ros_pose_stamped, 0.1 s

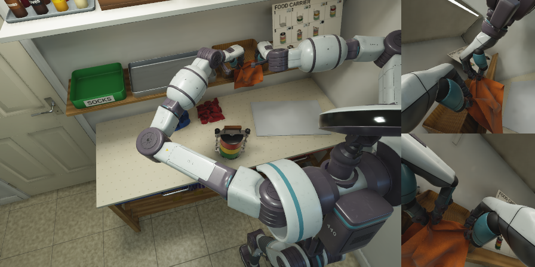R 759 -73 1266, 41 -11 -90, 88 -22 43, 0, tips 22 52 150, 31 71 154, 6 68 152. L 757 35 1264, 23 -41 -89, -43 77 -47, 0, tips 19 -47 154, 26 -65 155, 6 -63 154. Base. Camera -136 478 2036, 56 -14 -81, -27 -96 -2
right_pose: {position: {x: 0.7588, y: -0.0730, z: 1.2662}, orientation: {x: 0.769, y: 0.600, z: 0.131, w: 0.176}}
right_gripper: {position: 0.0000}
right_thumb: {thumb_x: 0.0221, thumb_y: 0.0525, thumb_z: 0.1504}
right_index: {index_x: 0.0311, index_y: 0.0705, index_z: 0.1538}
right_middle: {middle_x: 0.0059, middle_y: 0.0682, middle_z: 0.1524}
left_pose: {position: {x: 0.7572, y: 0.0352, z: 1.2643}, orientation: {x: -0.244, y: 0.940, z: -0.232, w: 0.060}}
left_gripper: {position: 0.0000}
left_thumb: {thumb_x: 0.0192, thumb_y: -0.0473, thumb_z: 0.1537}
left_index: {index_x: 0.0265, index_y: -0.0652, index_z: 0.1554}
left_middle: {middle_x: 0.0061, middle_y: -0.0634, middle_z: 0.1542}
base: {forward: 0.0000, left: 0.0000, turn_left: 0.000}

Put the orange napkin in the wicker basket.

right_pose: {position: {x: 0.7827, y: -0.0740, z: 1.2663}, orientation: {x: 0.770, y: 0.599, z: 0.136, w: 0.175}}
right_thumb: {thumb_x: 0.0245, thumb_y: 0.0694, thumb_z: 0.1433}
right_index: {index_x: 0.0296, index_y: 0.0559, index_z: 0.1478}
right_middle: {middle_x: 0.0064, middle_y: 0.0651, middle_z: 0.1511}
left_pose: {position: {x: 0.7809, y: 0.0356, z: 1.2633}, orientation: {x: -0.246, y: 0.939, z: -0.231, w: 0.062}}
left_thumb: {thumb_x: 0.0249, thumb_y: -0.0765, thumb_z: 0.1425}
left_index: {index_x: 0.0288, index_y: -0.0434, index_z: 0.1460}
left_middle: {middle_x: 0.0066, middle_y: -0.0555, middle_z: 0.1500}
base: {forward: 0.0000, left: 0.0002, turn_left: 0.000}
